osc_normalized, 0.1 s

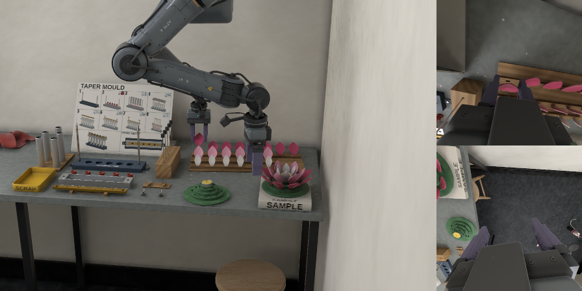R 140 -250 242, 0 0 -100, 0 -100 0, 94. L 39 444 74, 0 -1 -100, 99 -15 1, 41. Base. Camera -158 -1797 898, 11 93 -36, 99 -12 1

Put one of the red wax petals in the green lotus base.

[0.000, 0.000, 0.000, 0.000, 0.000, 0.000, -1.00, -0.001, -0.030, 0.078, 0.001, -0.008, -0.174, 0.22, 0.000, 0.000, 0.000]
